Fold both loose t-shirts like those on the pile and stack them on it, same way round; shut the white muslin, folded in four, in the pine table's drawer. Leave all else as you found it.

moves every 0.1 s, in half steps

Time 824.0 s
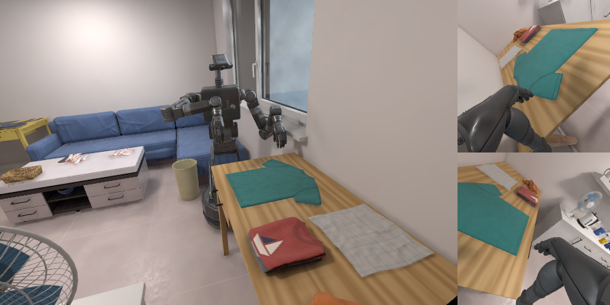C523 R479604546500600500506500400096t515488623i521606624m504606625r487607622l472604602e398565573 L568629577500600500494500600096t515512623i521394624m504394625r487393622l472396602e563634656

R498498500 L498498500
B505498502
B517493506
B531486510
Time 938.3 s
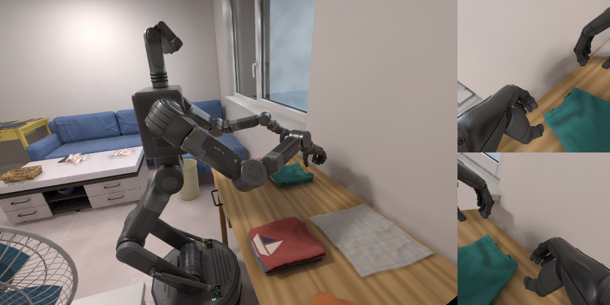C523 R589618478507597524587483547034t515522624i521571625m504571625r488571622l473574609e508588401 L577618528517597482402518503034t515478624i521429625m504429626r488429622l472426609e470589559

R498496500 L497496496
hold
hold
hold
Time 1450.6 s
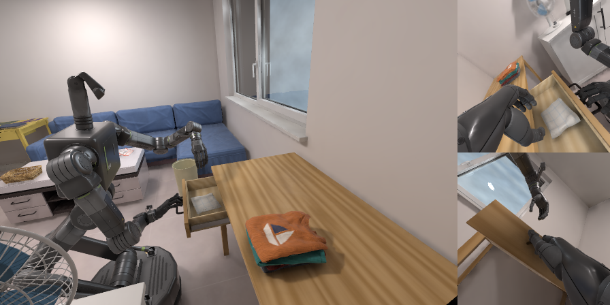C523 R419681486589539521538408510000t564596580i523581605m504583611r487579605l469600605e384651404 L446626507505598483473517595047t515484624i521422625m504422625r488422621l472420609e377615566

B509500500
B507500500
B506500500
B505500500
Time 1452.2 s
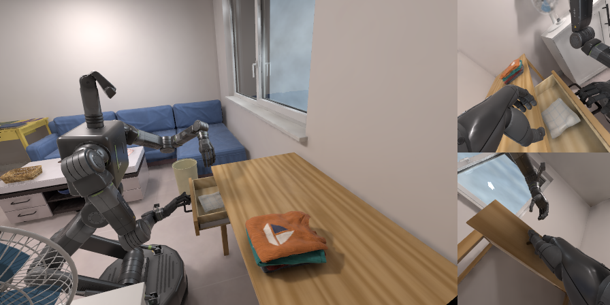C523 R429681489589539521538408510000t564596580i523581605m504583611r487579605l469600605e394651407 L456626509505598483473517595047t515484624i521422625m504422625r488422621l472420609e387615568

B510500500
B510500500
Rl499497501 B509500500
B508500500
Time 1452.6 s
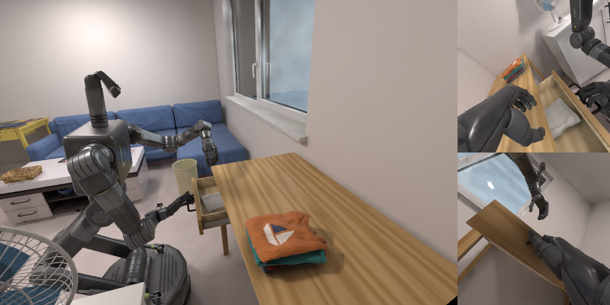C523 R434681490589539521538408510000t564596580i523581605m505583611r487579605l469599605e398651408 L461626510505598483473517595047t515484624i521422625m504422625r488422621l472420609e391615569

B507500500
B506500500
Rm500499500l500499501 B504500500
B503500500
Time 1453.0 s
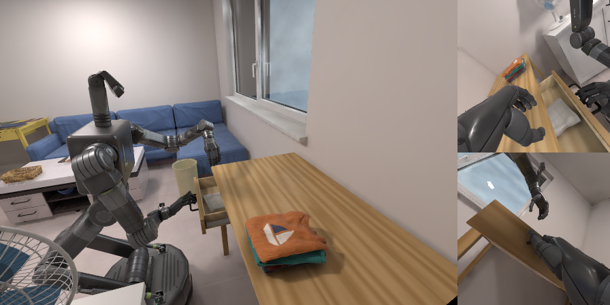C523 R436681491589539521538408510000t564596580i523581605m504584611r487579605l469599605e400651409 L463626511505598483473517595047t515484624i521422625m504422625r488422621l472420609e394615570

hold
Rl500496502
B502500500
B504500500
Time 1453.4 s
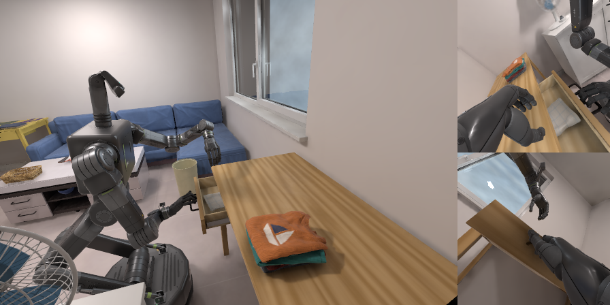C523 R437681491589539521538408510000t564596580i523581605m504583610r487579605l468600604e401651409 L463626511505598483473517595047t515484624i521422625m504422625r488422621l472420609e395615570

Rm501501501 B506500500
B507500500
B508500501
B508500501
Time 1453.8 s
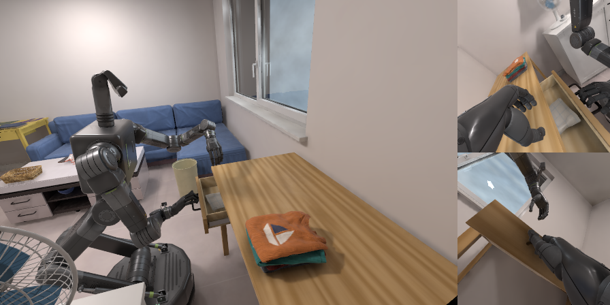C523 R440681491589539521538408510000t564596580i523581605m504583610r487579605l468600604e404651409 L466626512505598483473517595047t515484624i521422625m504422625r488422621l472420609e397615571

B509500500
B510500500
Rm500501501 B511500500
B510500500
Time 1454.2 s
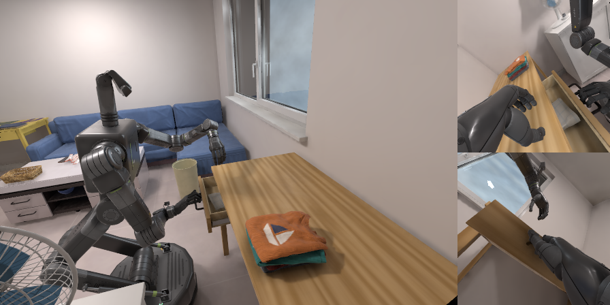C523 R444681492589539521538408510000t564596580i523581605m505583610r487579605l468600604e408651410 L470626513505598483473517595047t515484624i521422625m504422625r488422621l472420609e401615572

B509500500
B509500500
Rl501496502 B508500500
B507500500
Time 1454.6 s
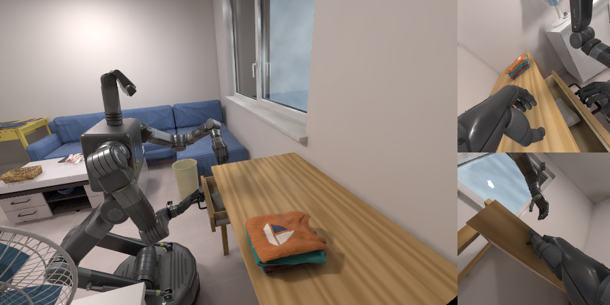C523 R448681493589539521538408510000t564596580i523581605m504583610r487579605l468600604e412651411 L474626514505598483473517595047t515484624i521422625m504422625r488422621l472420609e405615573

B505500500
B504500500
hold
hold
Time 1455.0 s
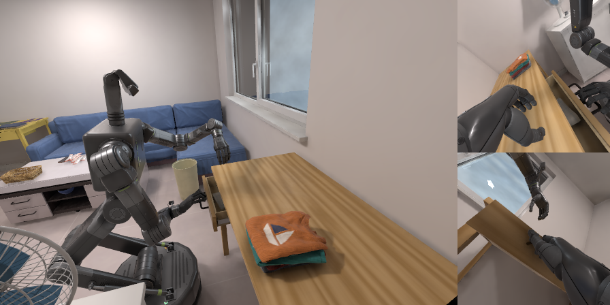C523 R449681494589540521538408510000t564596580i523581605m504583610r487579605l469600604e414651412 L476626515505598483473517595047t515484624i521422625m504422625r488422621l472420609e407615573

B502500500
B505500500
B507500500
B508500500
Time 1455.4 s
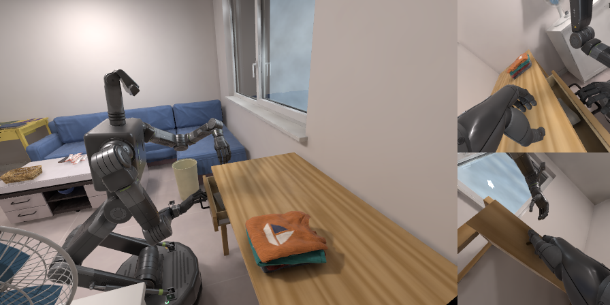C523 R451681494589539521538408510000t564596580i523581605m504582610r487579605l469600605e415651412 L478626515505598483473517595047t515484624i521422625m504422625r488422621l472420609e409615573

B509500500
B509500500
B508500500
B506500500
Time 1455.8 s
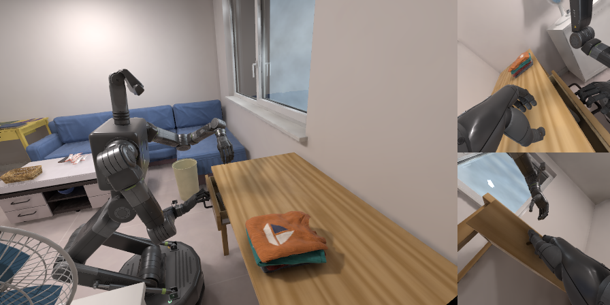C523 R455681495589539521538408510000t564596580i523581605m504583610r487579605l469600605e419651413 L481626516505598483473517595047t515484624i521422625m504422625r488422621l472420609e412615574

Rm501502501 B503500500
hold
hold
hold
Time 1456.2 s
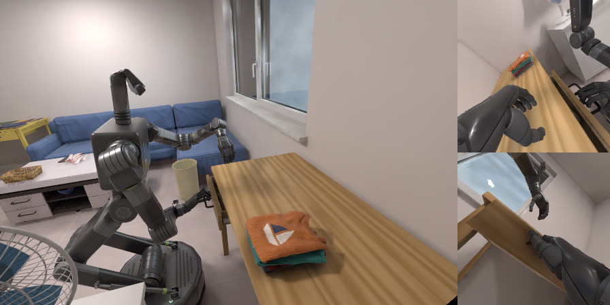C523 R456681495589540521538408510000t564596580i523581605m505583611r487579605l469600604e420651413 L482626516505598483473517595047t515484624i521422625m504422625r488422621l472420609e413615575

hold
R504500499500500500500
R508500501
R512500502
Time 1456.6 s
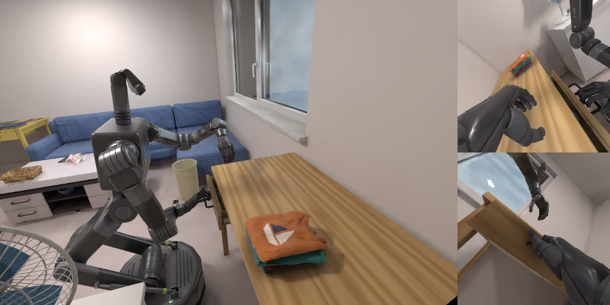C523 R456681495590539521538408510000t564596580i523581605m505583611r487579605l469599605e420651413 L482626516505598483473517595047t515484624i521422625m504422625r488422621l472420609e413615575

R517502503m500501500
R521502505l500498501
R525504504m500502501
R525504504l501498501
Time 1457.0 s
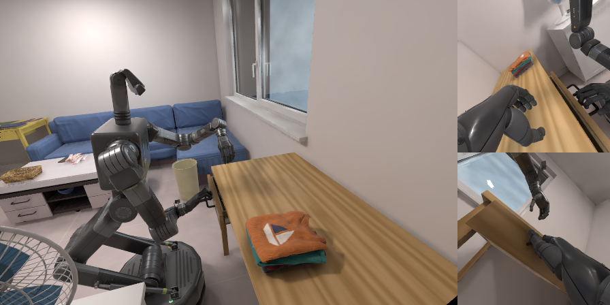C523 R458680496590539521537408510000t564596580i523581605m505582610r487579605l468599605e420651414 L482626516505598483473517595047t515484624i521422625m504422625r488422621l472420609e413615575

R525504504
R525504504
R525504504
R525504504
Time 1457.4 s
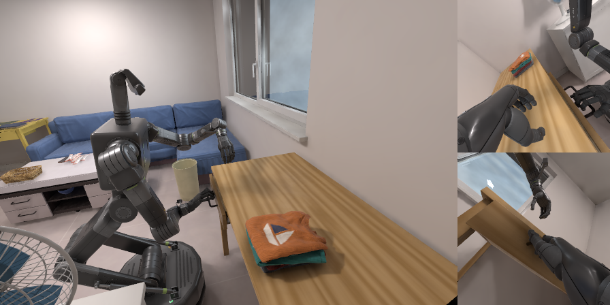C523 R461681497590538521537408510000t564596580i523581605m505583610r487579605l469599605e422650414 L482626516505598483473517595047t515484624i521422625m504422625r488422621l472420609e413615575

R525504504
R523504504
R521504503
R521504503
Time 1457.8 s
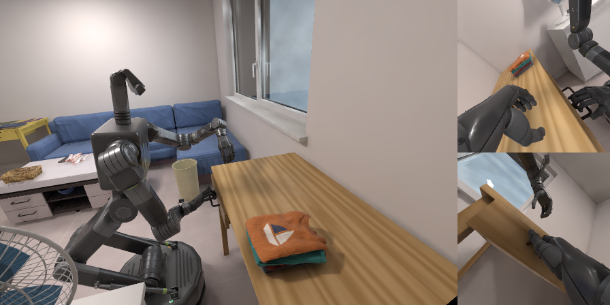C523 R464681497590539521537408510000t564596580i523581605m505583610r487579605l469599605e423650415 L482626516505598483473517595047t515484624i521422625m504422625r488422621l472420609e413615575

R519506503
hold
R510504500m500501501
hold
R510504500
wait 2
R512504500
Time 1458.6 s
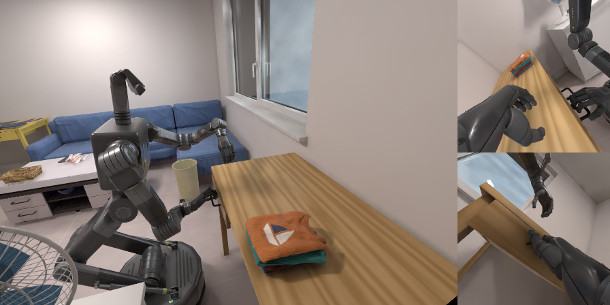C523 R465681498590539521537408510000t564596580i523581605m505583610r487579605l469600605e423650415 L482626516505598483473517595047t515484624i521422625m504422625r488422621l472420609e413615575

R514504502
R519504503
R519504503
R519504503
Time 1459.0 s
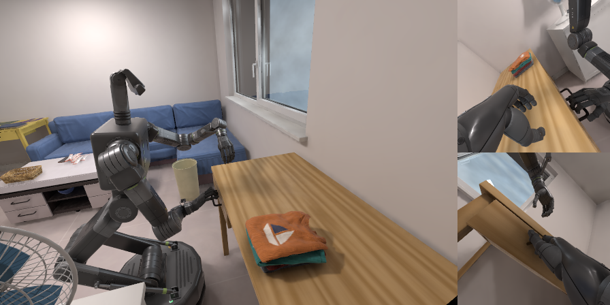C523 R466681498590538521537408510000t564596580i523581605m504583610r487579605l469600605e424649416 L482626516505598483473517595047t515484624i521422625m504422625r488422621l472420609e413615575

R516504501
R516504501e513496504
R514504502
hold
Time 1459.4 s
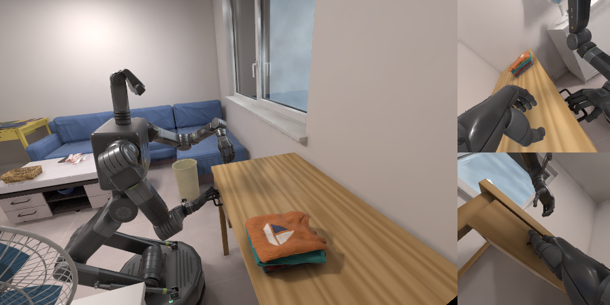C523 R467681498590538521537408510000t564596580i523581605m504583610r487579605l469600605e425649416 L482626516505598483473517595047t515484624i521422625m504422625r488422621l472420609e413615575

hold
R504504499 L500498500t500506500i500495500m500495500r500495500l501497500
R495504497 L498496498t500511500i500489500m500489500r500489500l501491500
R491504495 L496494499t500516500i500484500m500484500r500484500l500488499
R487502496 L492492499t500518500i500486500m500482500r500483500l500487497
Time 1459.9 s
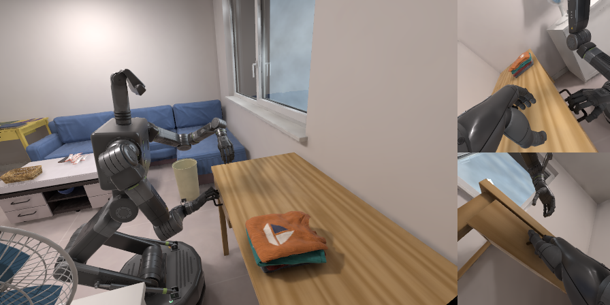C523 R467681498590539521538408511000t564596580i523581605m505584611r487579605l469600605e425649416 L482626516505598483473517595067t515494625i521412625m504412625r488412622l473411609e413615575

R487492496l500496502 L490492500t500516499i500483499m500482500r500486500l500488495
R491482495 L489490498t500513498i500487499m500487500r500487500l500490495
R495472495 L489490498i500492499l499492496
R497468496 L489490498
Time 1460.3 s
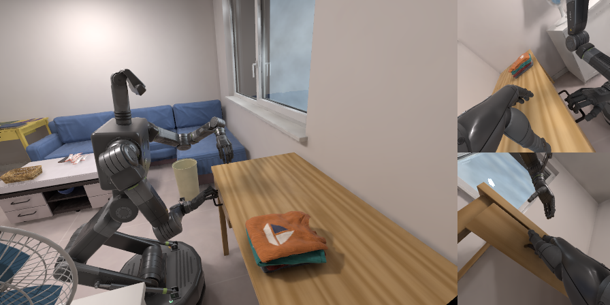C523 R465678498589540521539408511000t564596580i523581605m505584611r487579605l469596606e425649414 L480624516505598483473517595096t515511623i521394624m504394626r488394622l472398603e412615576

R497468494 L488490498
R495470493e512494488 L488488498
R492472491 L488488498
R491474491 L489490498
